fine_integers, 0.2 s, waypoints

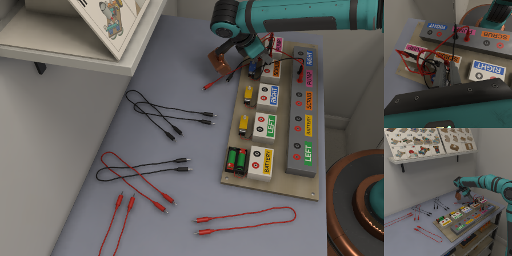R 546 -297 100, -63 -17 -76, -26 97 0, 11. Camera 797 587 852, -1 -63 -78, -100 1 0
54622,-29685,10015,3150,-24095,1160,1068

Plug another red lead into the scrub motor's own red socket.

54815,-28925,13771,3138,-24094,1177,0
